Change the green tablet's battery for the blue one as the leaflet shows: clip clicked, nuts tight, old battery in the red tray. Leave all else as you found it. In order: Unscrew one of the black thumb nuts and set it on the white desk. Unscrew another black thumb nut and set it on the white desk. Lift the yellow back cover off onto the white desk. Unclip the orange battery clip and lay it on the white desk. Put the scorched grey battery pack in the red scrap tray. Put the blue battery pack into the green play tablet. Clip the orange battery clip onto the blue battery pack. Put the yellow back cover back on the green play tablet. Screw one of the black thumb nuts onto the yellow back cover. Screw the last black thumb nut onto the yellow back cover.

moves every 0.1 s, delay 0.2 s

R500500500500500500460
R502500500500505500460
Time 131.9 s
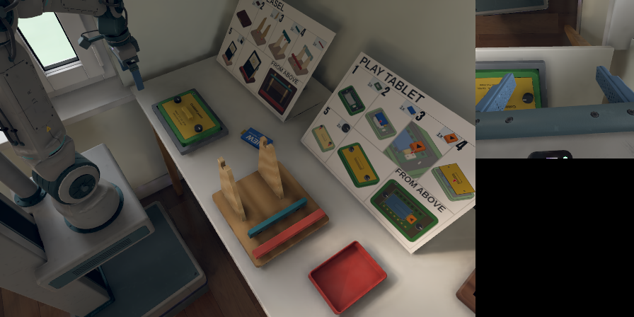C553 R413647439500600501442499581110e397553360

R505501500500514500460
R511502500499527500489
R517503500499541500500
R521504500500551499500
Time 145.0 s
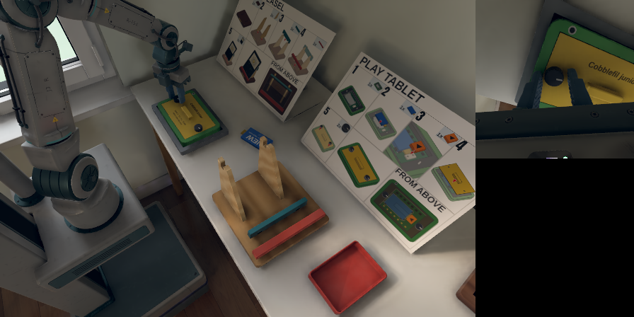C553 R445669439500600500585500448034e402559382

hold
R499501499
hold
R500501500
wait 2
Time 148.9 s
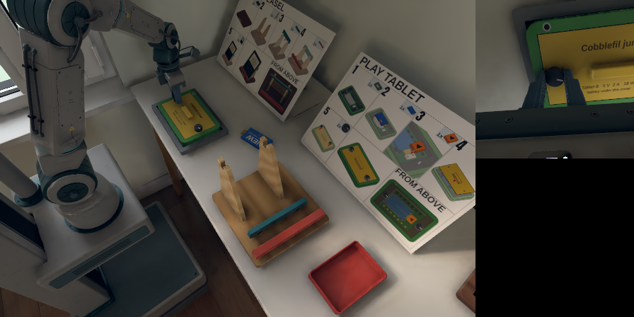C553 R445670439500600500559500419024e421560372

R500499500500470500500e510503495
R500499500500488500500
hold
hold
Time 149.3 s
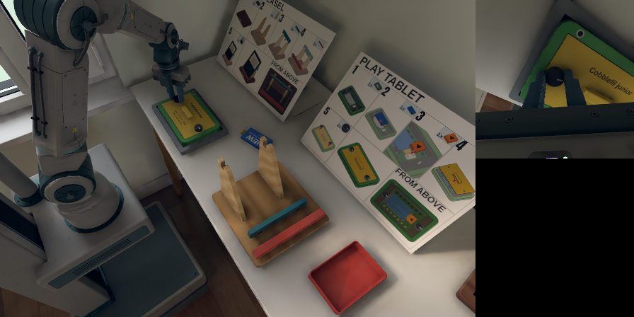C553 R445670439500600500593500464024e425560370

R500499500500500500500
R500499500500500500510
hold
hold
hold
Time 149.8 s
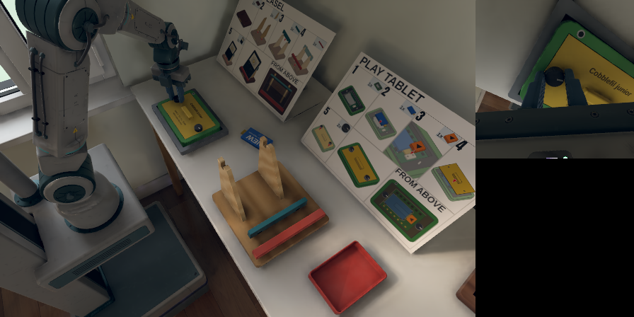C553 R445669439500600500593500464034e425560370

R500500500500510500500
R500500500500528500500
R500500500500545500500
R500500500500556500500
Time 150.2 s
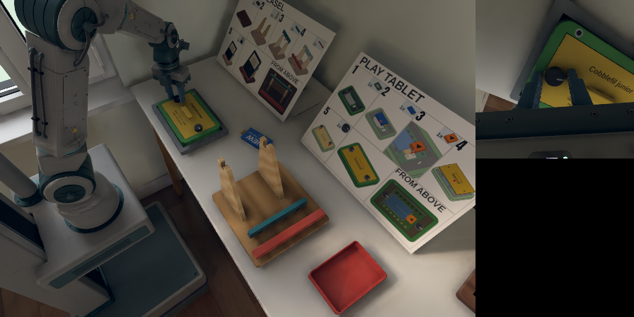C553 R445669439500600500590500456034e425560370

R500500500500561500500
R500500500500564500500
R500500499500564500500
R500500499499564500500
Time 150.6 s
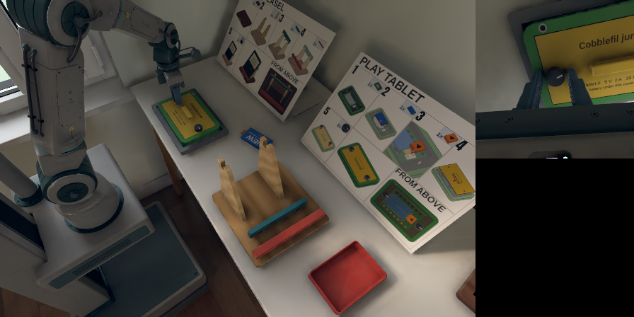C553 R445669440500600500533500405034e421559372

R500500500499564500500
R500500500500564499500
R500500500500564499500
R500500500500563499500
